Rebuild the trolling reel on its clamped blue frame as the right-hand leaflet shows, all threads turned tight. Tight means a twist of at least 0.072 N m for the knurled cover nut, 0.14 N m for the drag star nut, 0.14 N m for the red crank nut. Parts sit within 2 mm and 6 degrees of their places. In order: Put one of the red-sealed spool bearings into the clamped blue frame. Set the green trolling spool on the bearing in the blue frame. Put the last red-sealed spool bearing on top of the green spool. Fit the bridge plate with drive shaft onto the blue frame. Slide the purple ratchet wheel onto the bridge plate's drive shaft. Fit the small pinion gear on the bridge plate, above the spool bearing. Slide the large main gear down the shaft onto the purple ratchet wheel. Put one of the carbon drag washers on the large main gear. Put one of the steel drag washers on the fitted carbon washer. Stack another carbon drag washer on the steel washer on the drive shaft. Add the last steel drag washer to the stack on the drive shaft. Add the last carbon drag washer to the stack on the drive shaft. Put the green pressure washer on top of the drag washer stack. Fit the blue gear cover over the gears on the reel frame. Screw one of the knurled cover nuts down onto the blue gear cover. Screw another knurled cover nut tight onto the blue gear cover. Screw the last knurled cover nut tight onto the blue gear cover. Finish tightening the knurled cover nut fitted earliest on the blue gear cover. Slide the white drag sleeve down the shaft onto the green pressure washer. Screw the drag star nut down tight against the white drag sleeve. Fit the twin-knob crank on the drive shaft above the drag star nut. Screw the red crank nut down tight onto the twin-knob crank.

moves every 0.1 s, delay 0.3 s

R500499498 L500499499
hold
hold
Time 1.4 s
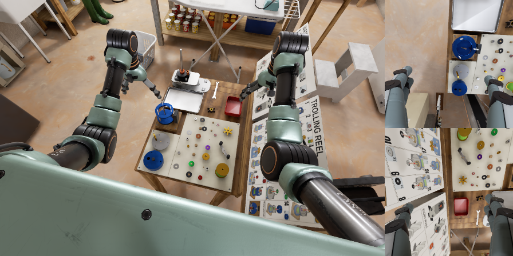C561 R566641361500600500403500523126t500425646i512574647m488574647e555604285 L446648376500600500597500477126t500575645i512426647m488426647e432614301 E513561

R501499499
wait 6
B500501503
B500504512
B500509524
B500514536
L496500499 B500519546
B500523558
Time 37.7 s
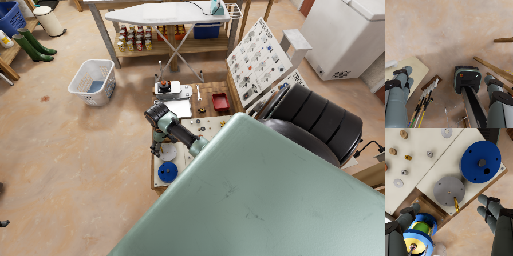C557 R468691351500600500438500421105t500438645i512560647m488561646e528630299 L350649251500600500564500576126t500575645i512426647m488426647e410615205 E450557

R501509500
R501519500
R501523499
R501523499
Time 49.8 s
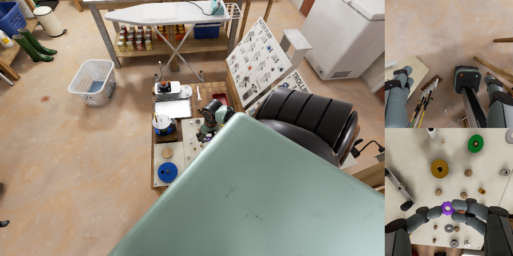C557 R515697366500600500405500468013t500481630i512512631m488511630e569616315 L349649251500600500564500576126t500575645i512426647m488426647e409615205 E450557

R449469514500484500500
R450472514500484500500
R448472514500485500500
R447473514500486500500
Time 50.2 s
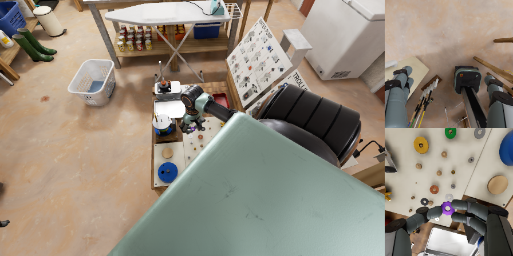C557 R494684372500600500414500449013t500481630i512512631m488511630e551621319 L350649251500600500564500576126t500575645i512426647m488426647e410615205 E450557

R448476514500487500500
R451480513500489500500
R455485512501491500500
R469495508501494500500m500499500
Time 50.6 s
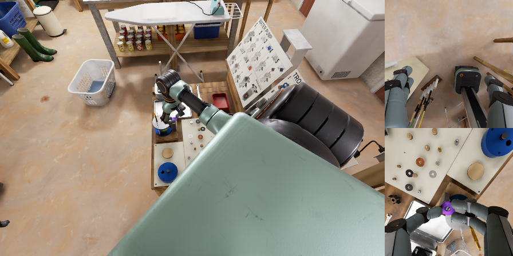C557 R472673379500600500427500431013t500481630i512512631m488511630e526620323 L350649251500600500564500576126t500575645i512426647m488426647e410615205 E450557

R481502505
R493503502
R498500500501499501500
hold
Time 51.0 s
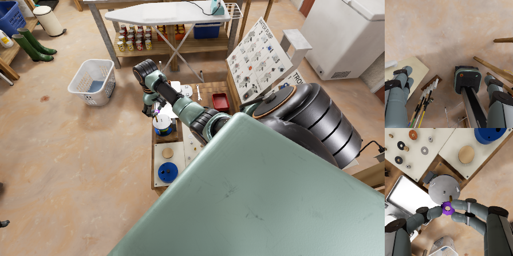C557 R456669383501600500436500423013t500481630i512512631m488511631e511615326 L350649250500600500564500576126t500575645i512426647m488426647e411615205 E450557

hold
R501500498503500496500
R500502498506500492500
R500505498505500494500
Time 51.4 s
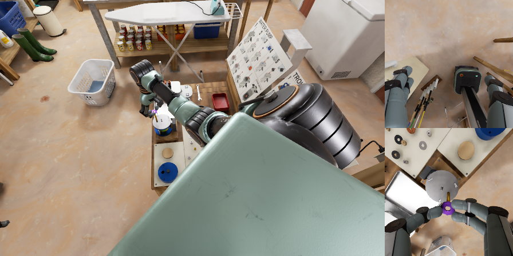C557 R454669384500600500437500423013t500481630i512512631m488511631e510615326 L350649250500600500564500576126t500575645i512426647m488426647e410615205 E450557

R500508498
R502511499501501499500
R502513500
R502516500
